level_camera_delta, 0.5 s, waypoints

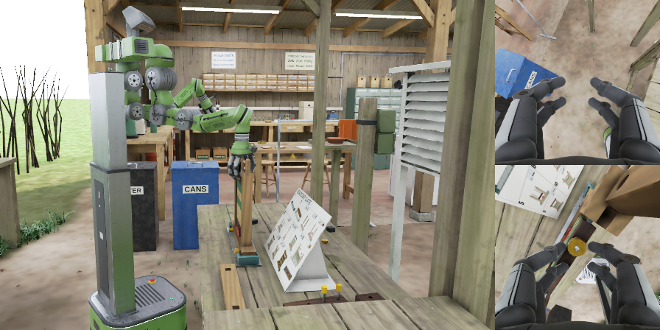R -20 338 1618, 0 100 0, -75 0 -66, 33, tips 19 -25 146, 18 24 147, -18 24 146, -18 -24 146. L -230 156 2643, 37 82 44, 48 23 -85, 37, tips 18 27 147, 18 -26 146, -18 -26 146, -18 26 146. Base. Camera 1364, 0 18 98, 100 -1 0

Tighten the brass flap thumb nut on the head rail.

R500500500500500500498t500502500i500497500m500498500r500502500 L500500500500500500499t500499500i500501500m500501500r500500500 B500500500
